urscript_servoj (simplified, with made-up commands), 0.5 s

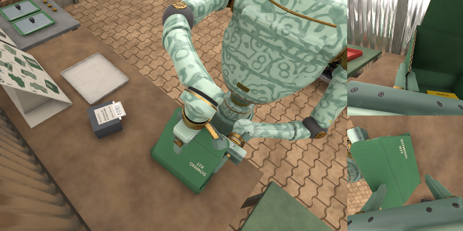R joints 98 2 -87 57 130 -116 5, 548 -2 257, -1 0 -100, 100 0 -1, 90. L joints 11 18 -46 103 -54 -56 98, 513 111 115, 100 1 -1, 1 -100 -3, 2. Torso joints 385. Base. Camera 776 90 773, -43 -29 -85, -66 75 7
right: servoj([1.7124, 0.0338, -1.5228, 1.0023, 2.2723, -2.0251, 0.0801])
right: rq_move(46)
left: servoj([0.1935, 0.3115, -0.8070, 1.7916, -0.9464, -0.9815, 1.7098])
left: rq_move(250)
set_torso([0.385])
set_base([0.000, 0.000, 0.0000])

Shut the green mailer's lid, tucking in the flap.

right: servoj([1.6598, 0.0804, -1.5463, 1.1657, 2.2046, -1.9480, 0.1561])
left: servoj([0.1936, 0.3102, -0.8059, 1.7885, -0.9498, -0.9802, 1.7159])
left: rq_move(253)
